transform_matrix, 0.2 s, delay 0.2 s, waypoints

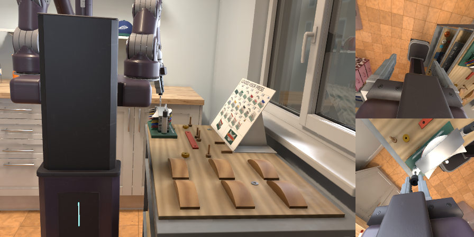R 489 -300 195, -10 -18 -98, -88 48 0, 20. L 393 131 289, 0 0 -100, 0 -100 0, 94. Base. Camera -1149 -147 455, 96 -15 -24, -14 -99 6
right matrix: -0.471 -0.877 -0.096 0.489 -0.858 0.481 -0.179 -0.300 0.204 -0.002 -0.979 0.195; gripper: 0.020
left matrix: 1.000 0.000 -0.002 0.393 0.000 -1.000 0.001 0.131 -0.002 -0.001 -1.000 0.289; gripper: 0.094
base: 0.000 0.000 0.000

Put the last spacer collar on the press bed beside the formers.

right matrix: -0.469 -0.877 -0.106 0.488 -0.858 0.481 -0.180 -0.300 0.208 0.007 -0.978 0.188; gripper: 0.000
left matrix: 1.000 0.000 -0.001 0.393 0.000 -1.000 0.001 0.130 -0.001 -0.001 -1.000 0.290
base: 0.000 0.000 0.002
